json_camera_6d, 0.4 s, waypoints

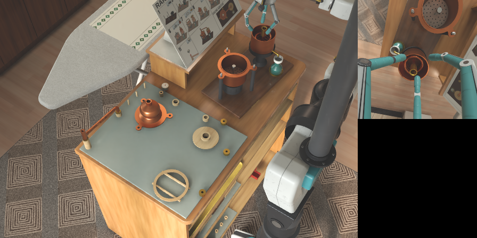R 323 -364 1903, 2 57 82, -67 -60 43, 57, tips 0 -35 199, 30 18 200, -30 17 199. Base. Camera 1615, -4 -58 -81
{"arm": {"position": [0.323, -0.364, 1.903], "rotation": [-0.742, 0.560, -0.369, -0.670, -0.604, 0.433], "gripper": 0.057, "thumb": [0.000, -0.035, 0.199], "index": [0.030, 0.018, 0.200], "middle": [-0.030, 0.017, 0.199]}, "base": [0.000, 0.000, 0.000]}

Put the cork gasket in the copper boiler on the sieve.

{"arm": {"position": [0.257, -0.273, 1.856], "rotation": [-0.720, 0.578, -0.384, -0.693, -0.580, 0.428], "gripper": 0.109, "thumb": [0.000, -0.063, 0.199], "index": [0.055, 0.032, 0.199], "middle": [-0.055, 0.032, 0.200]}, "base": [0.000, 0.000, 0.000]}
